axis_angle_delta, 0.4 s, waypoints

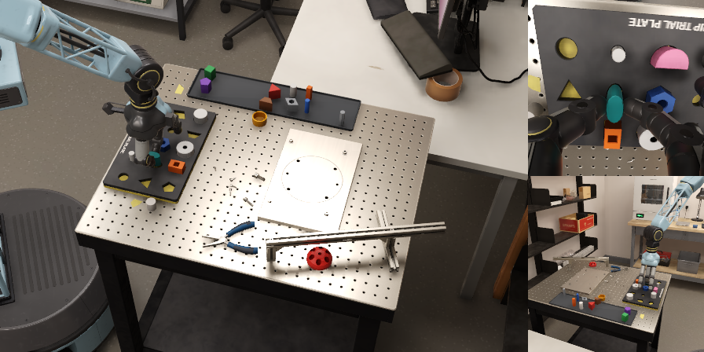R 431 -286 934, 2 2 -100, 54 84 3, 15, tips 0 -22 175, 30 94 177, 0 17 178, -30 95 176. Base. Camera 283 -1594 2383, 20 61 -76, 95 -30 1

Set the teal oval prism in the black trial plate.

position: 0.0 0.0 -1.2; rotation: -0.85 0.53 -0.05 0.2; gripper: 0.0; thumb: 0.0 0.7 -0.3; index: 0.0 0.0 0.0; middle: 0.0 -1.1 -0.4; ring: 0.0 0.0 0.0
base: 0.0 0.0 0.0
